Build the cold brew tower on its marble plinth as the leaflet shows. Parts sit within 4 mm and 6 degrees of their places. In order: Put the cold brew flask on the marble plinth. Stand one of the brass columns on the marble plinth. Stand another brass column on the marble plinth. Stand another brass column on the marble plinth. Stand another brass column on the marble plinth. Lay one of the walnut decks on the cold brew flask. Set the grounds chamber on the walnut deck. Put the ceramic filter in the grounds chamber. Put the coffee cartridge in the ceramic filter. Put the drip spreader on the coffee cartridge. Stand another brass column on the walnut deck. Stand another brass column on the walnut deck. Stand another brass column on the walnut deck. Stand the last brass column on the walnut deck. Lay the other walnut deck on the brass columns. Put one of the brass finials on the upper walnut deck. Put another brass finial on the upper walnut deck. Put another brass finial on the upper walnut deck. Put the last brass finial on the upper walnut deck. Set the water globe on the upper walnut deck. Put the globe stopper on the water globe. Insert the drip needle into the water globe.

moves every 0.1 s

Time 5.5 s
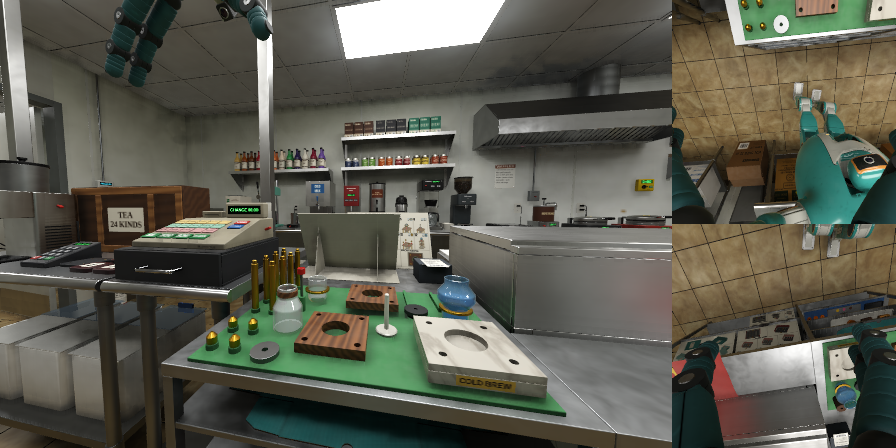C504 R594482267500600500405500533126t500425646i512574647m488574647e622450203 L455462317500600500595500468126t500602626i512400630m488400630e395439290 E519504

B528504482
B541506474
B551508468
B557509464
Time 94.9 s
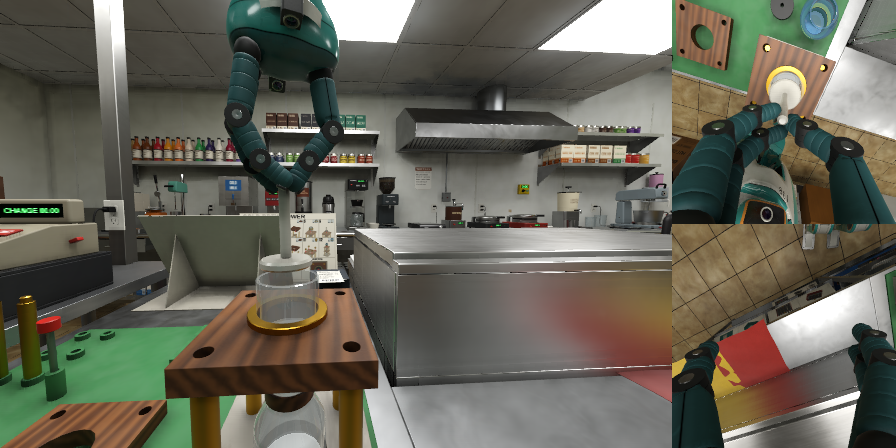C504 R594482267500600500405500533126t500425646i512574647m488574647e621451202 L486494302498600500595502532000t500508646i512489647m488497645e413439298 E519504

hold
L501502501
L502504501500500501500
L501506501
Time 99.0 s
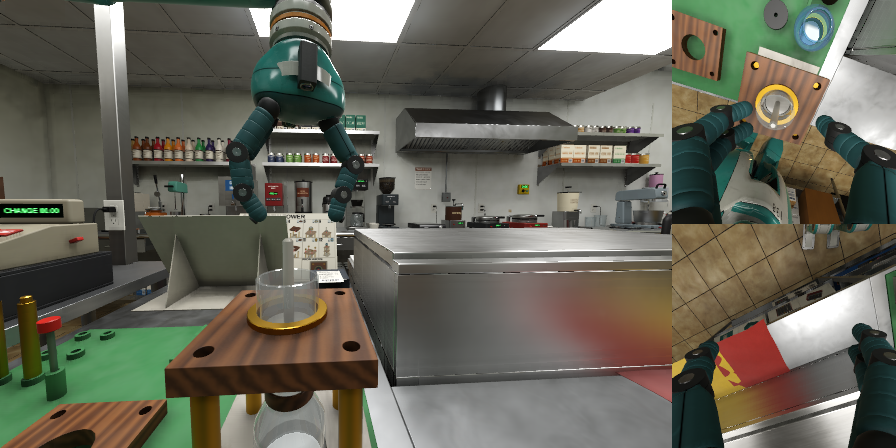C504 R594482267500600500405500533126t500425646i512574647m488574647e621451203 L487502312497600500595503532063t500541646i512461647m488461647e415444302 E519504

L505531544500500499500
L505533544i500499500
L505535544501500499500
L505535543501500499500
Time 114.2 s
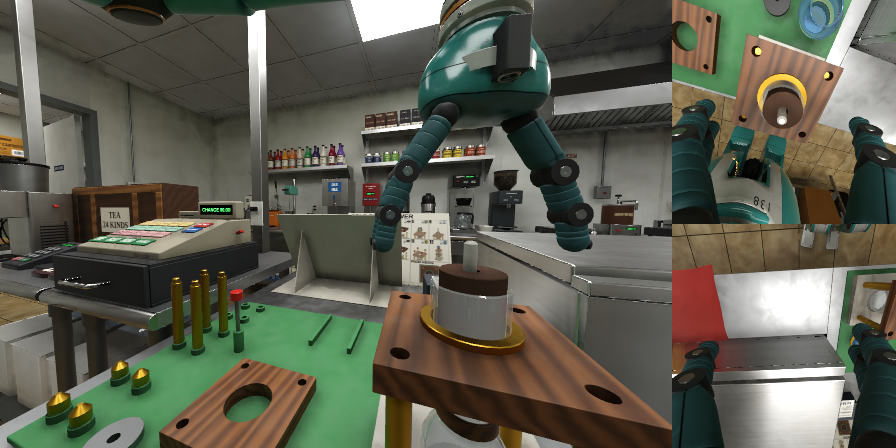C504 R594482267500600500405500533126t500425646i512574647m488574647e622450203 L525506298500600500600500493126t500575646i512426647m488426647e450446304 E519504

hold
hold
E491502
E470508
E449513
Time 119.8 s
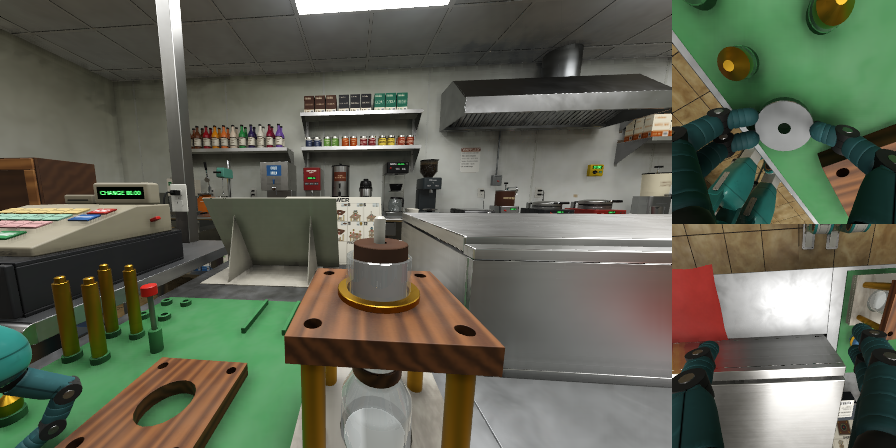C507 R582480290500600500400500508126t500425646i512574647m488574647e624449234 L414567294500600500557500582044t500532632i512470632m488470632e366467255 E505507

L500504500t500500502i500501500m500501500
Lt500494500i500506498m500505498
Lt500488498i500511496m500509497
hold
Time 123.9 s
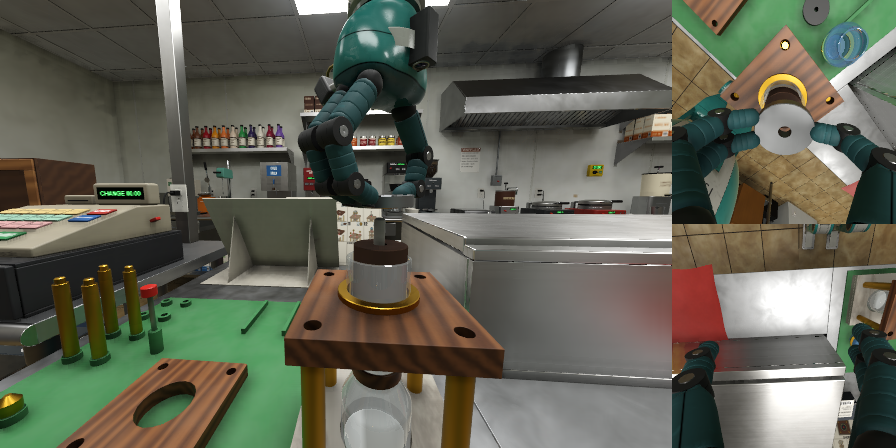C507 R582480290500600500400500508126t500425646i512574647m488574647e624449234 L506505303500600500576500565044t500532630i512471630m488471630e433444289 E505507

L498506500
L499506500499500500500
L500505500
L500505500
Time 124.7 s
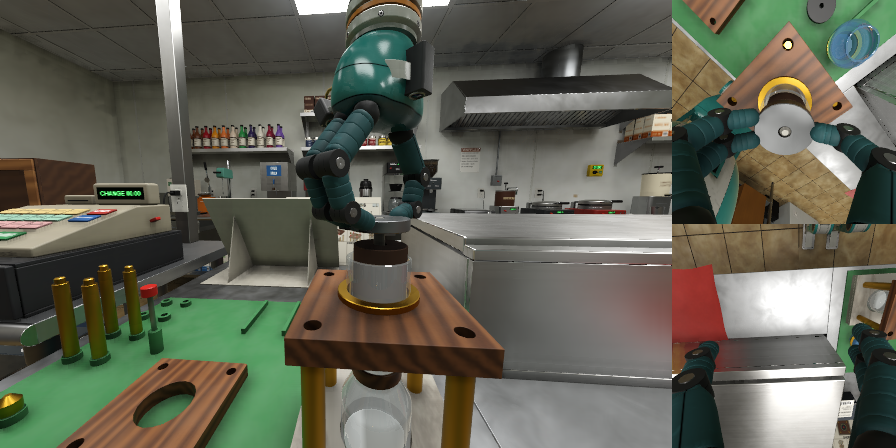C507 R582480290500600500400500508126t500425646i512574647m488574647e624449234 L506510302499600499576501564044t500532630i512471630m488471630e433447290 E505507

L500506500t500487495
L500506500
L500505500
L500505500
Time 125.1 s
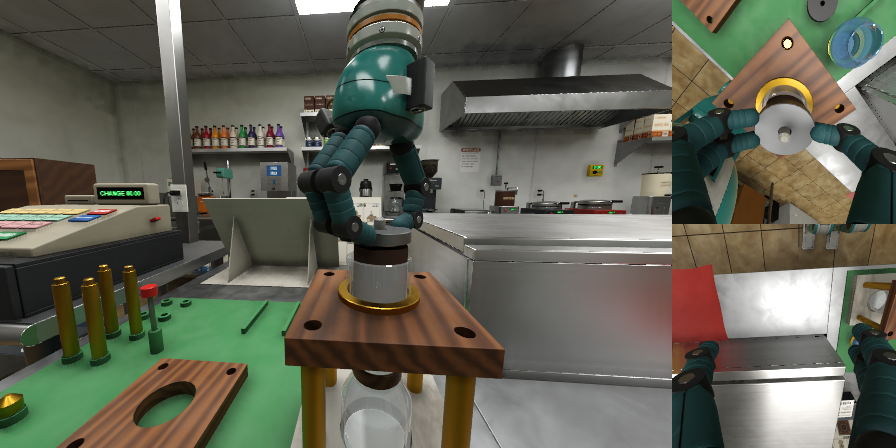C507 R582480290500600500400500508126t500425646i512574647m488574647e624449234 L506512302500600499576501565044t500532630i512471630m488471630e433448291 E505507

L500504500
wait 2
Lt500492498i500507498m500507498
Lt500498500i500502500m500502500
Lt500501500i500499500m500499500
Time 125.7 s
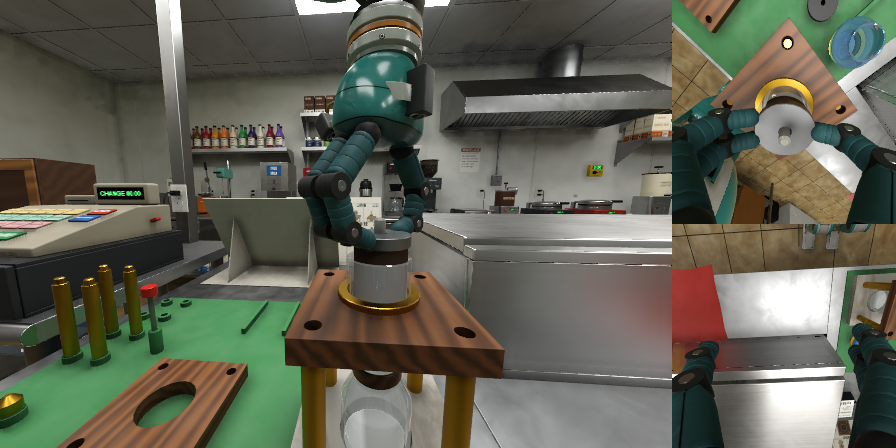C507 R582480290500600500400500508126t500425646i512574647m488574647e624449234 L506513302500600499576501565045t500533630i512471631m488471630e433449291 E505507

Lt500502504i500497500m500498500
Lt500503506i500496502m500497502
Lm500497503
hold
Lt500500499i500497504m500497504
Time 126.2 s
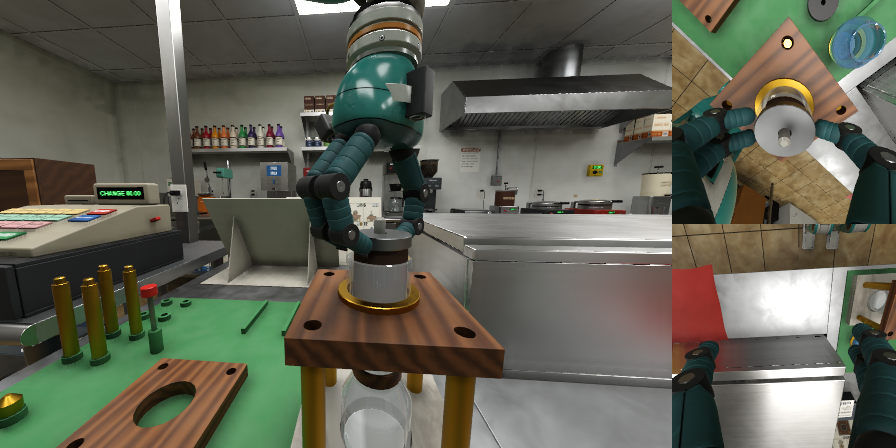C507 R582480290500600500400500508126t500425646i512574647m488574647e624449234 L506513302500600499576501564052t500536636i512467633m488466633e433449291 E505507

hold
Lt500501499m500498502
L500499500
L500496500
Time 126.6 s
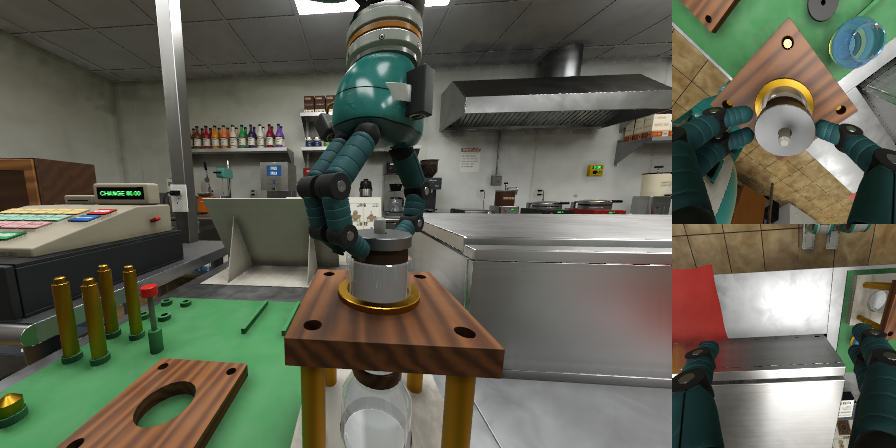C507 R582480290500600500400500508126t500425646i512574647m488574647e624449234 L506513302500600499576501565055t500537635i512464636m488464636e433449291 E505507

L500491500
L500484500
L500481500
L500485500
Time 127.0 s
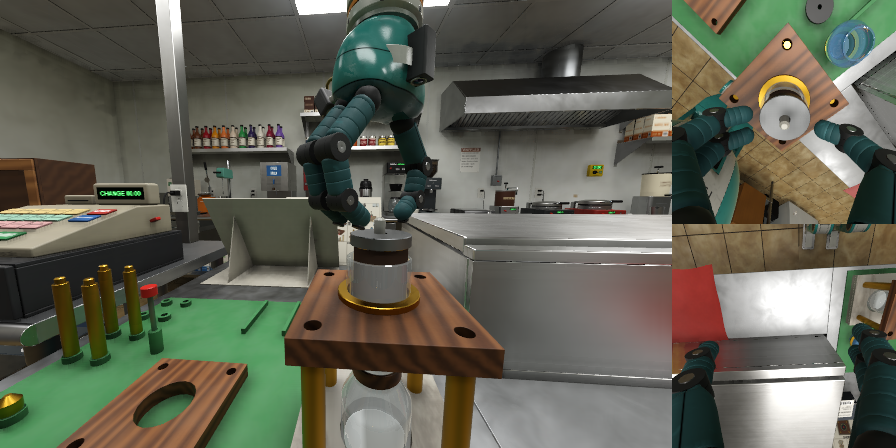C507 R582480290500600500400500508126t500425646i512574647m488574647e624449234 L506506302500600499576501565056t500537635i512464636m488464636e433446290 E505507

L500491500
L500496500
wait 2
L500500500t500502500i500499500m500499500
Lt500513504i500487505m500487505
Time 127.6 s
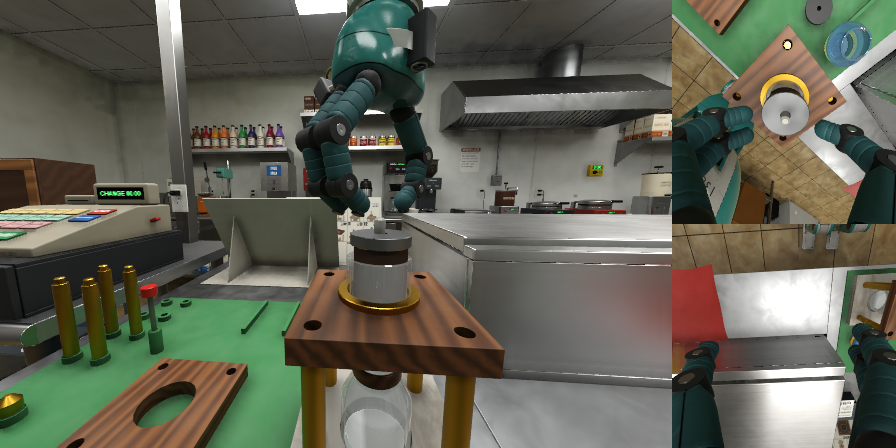C507 R582480290500600500400500508126t500425646i512574647m488574647e624449234 L506505302500600499576501565057t500538635i512464636m488464636e433445290 E505507

Lt500536504i500463506m500463506
Lt500551496i500446497m500446497
Lt500549488i500452490m500452490
Lt500531487
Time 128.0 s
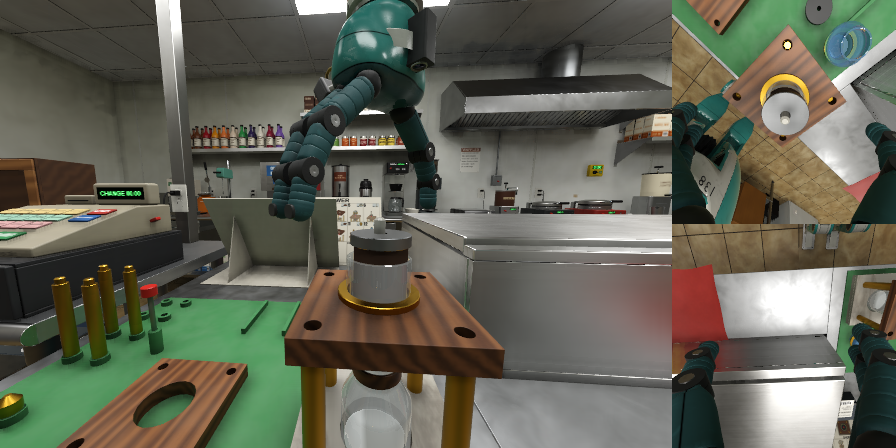C507 R582480290500600500400500508126t500425646i512574647m488574647e624449234 L506505302500600499576501565126t500592632i512409635m488408635e433445290 E505507

Lt500515491i500484491m500484491
hold
Lt500503498
L500499500t500495505i500507504m500507504
L500497500t500488510i500513508m500513508
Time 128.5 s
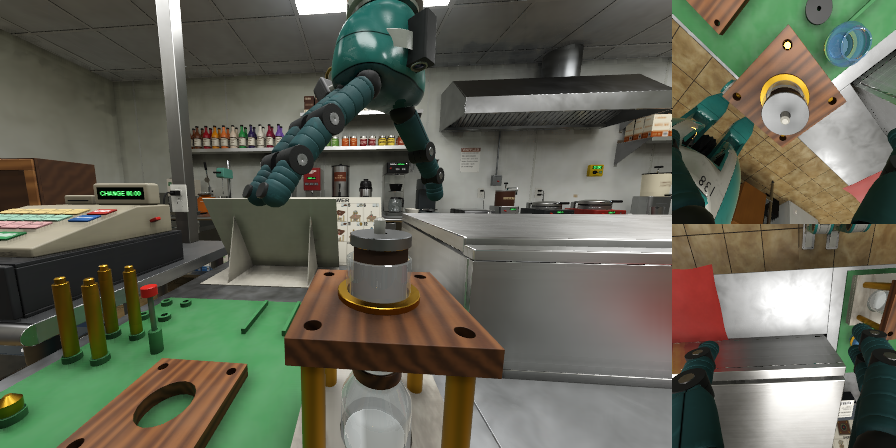C507 R582480290500600500400500508126t500425646i512574647m488574647e624449234 L506504302500600499576501565126t500601627i512399630m488399630e433445289 E505507

L499495501i500512507m500512507
L495492502500499500500t500486510i500511507m500511507e497493497
L491490504500498500500t500488509i500511508m500511508
L485491506500496500500t500488508i500512508m500512508
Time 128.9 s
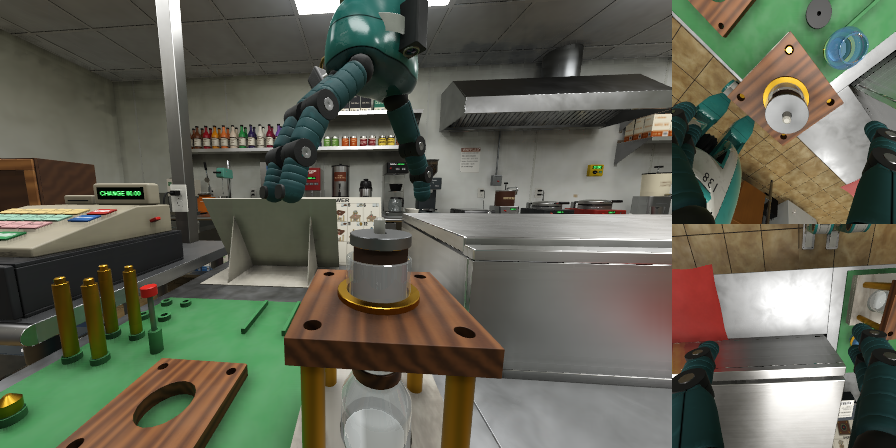C507 R582480290500600500400500508126t500425646i512574647m488574647e624449234 L504501303500600499575501566126t500585640i512414639m488414639e431442288 E505507

L480494509500495500500t500488506i500512507m500513507
L475498512500495500500t500488503i500514504m500514504
L473501513500494500500i500513502m500512502
L472502513500494500500i500511501m500511501
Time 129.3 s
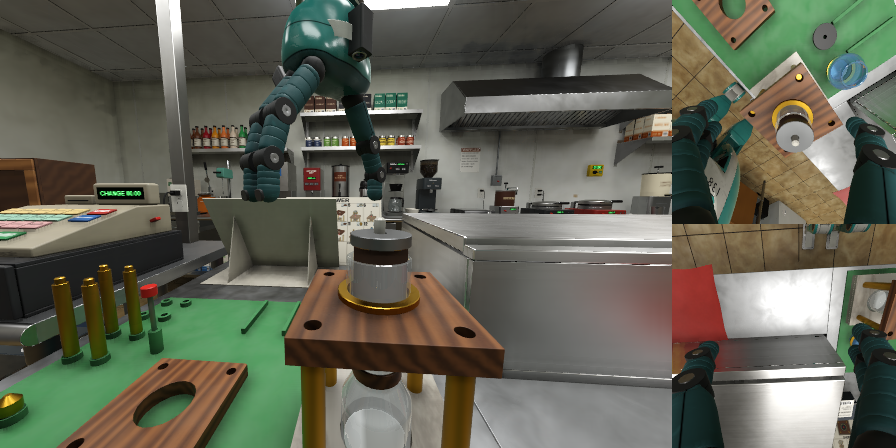C507 R582480290500600500400500508126t500425646i512574647m488574647e624449234 L494500308500600499570501572123t500570646i512431646m488431646e422443287 E505507

L472503513500494500500i500513500m500513500
L473504513500494500500t500499500i500512500m500513500
L473504513500494501500t500492500i500512500m500512500
L473505513500494501500t500489500i500512500m500513500
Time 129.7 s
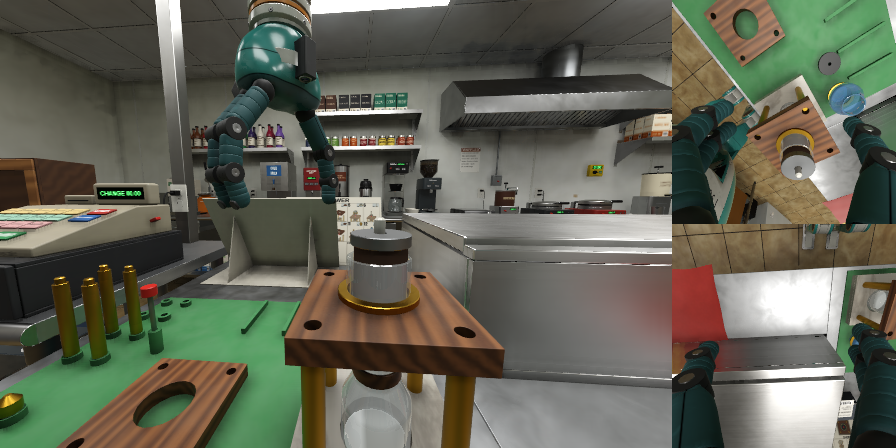C507 R582480290500600500400500508126t500425646i512574647m488574647e624449234 L481501314500600499563501578105t500567646i512445646m488445646e413444286 E505507

L473506513500494500500t500489500i500513500m500513500
L472506513500494500500t500491500i500512500m500513500
L472506513500494500500t500491500i500512500m500512500
L473505513501494500500t500491500i500512500m500512500e484501493
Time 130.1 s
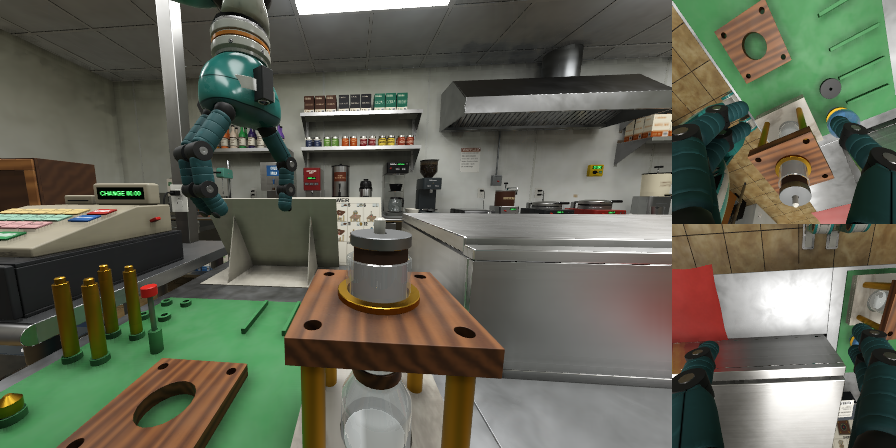C507 R582480290500600500400500508126t500425646i512574647m488574647e624449234 L469504319500600499556501583077t500554646i512460646m488460646e405447283 E505507

L473506513501494500500t500490500i500512500m500512500
L473506513500494500500t500489500i500512500m500511500
L473507513500494500500t500489500i500505500m500505500
L473506513500494500500t500489500i500505500m500504500
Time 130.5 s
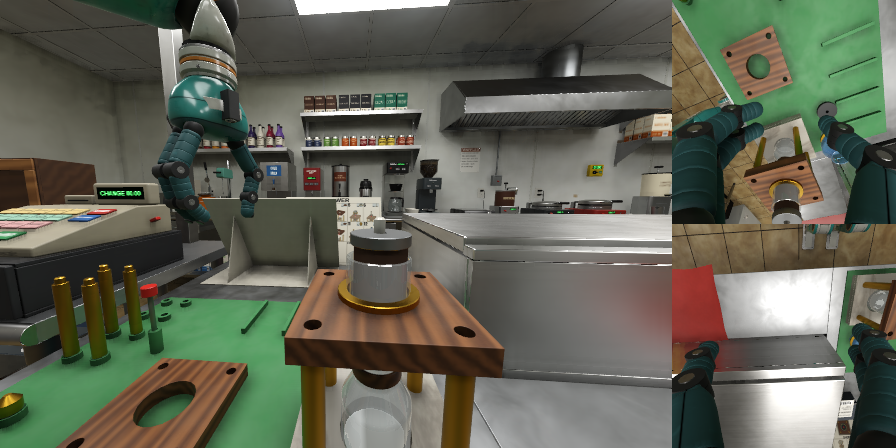C507 R582480290500600500400500508126t500425646i512574647m488574647e624449234 L457507325500600499548501588052t500542646i512472647m488473646e398448280 E505507

L473506513500494500500t500488500
L473507513500494500500t500488500
L473507513501495500500t500496499i500504499m500504499
L473507513501495501500t500499499i500501500m500501500
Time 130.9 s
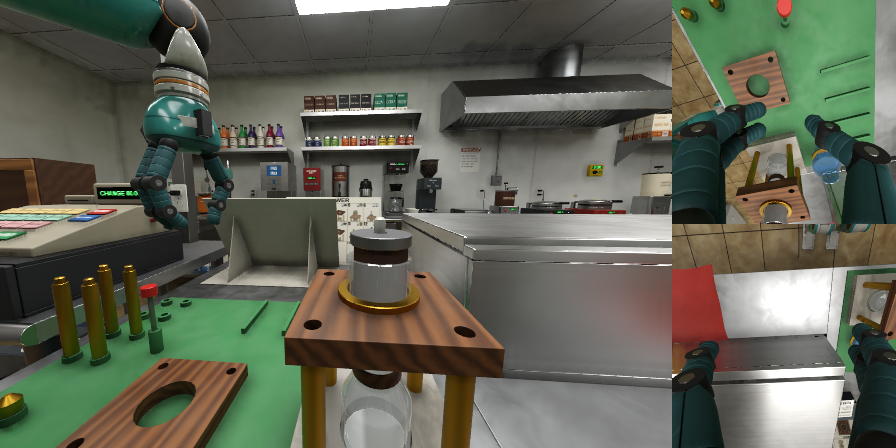C507 R582480290500600500400500508126t500425646i512574647m488574647e624449234 L445510331501600499540500592037t500529646i512475646m488475646e392451278 E505507

L473507513500494501500t500496499i500502500m500502500
L473507513500494500500t500488498i500506499m500506499
L473508513500494500500t500500501i500499500m500499500
L473507513500494500500t500501501
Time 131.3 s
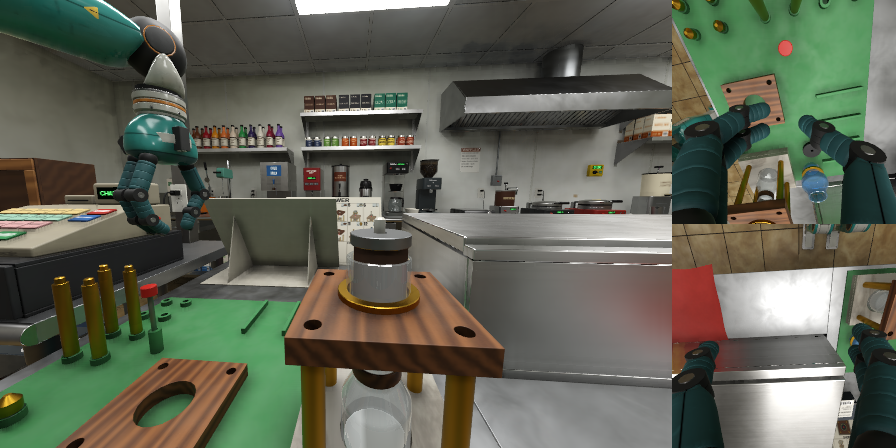C507 R582480290500600500400500508126t500425646i512574647m488574647e624449234 L433513336500600499531501595027t500523644i512479646m488479646e389453277 E505507

L473507513501494500500i500496501m500496501e495502497
L473508513501494500500e496502497
L474508512500494500500
L474509512500494500500
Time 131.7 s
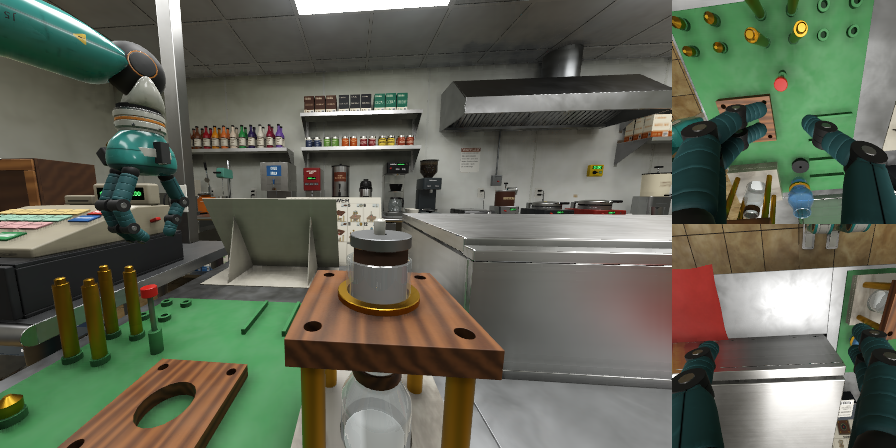C507 R582480290500600500400500508126t500425646i512574647m488574647e624449234 L421516342501600500523500597034t500526646i512475647m488475647e387455276 E505507

L474510513500494501500
L474509513501495501500
L475510512501495500500
L476510511500495500500
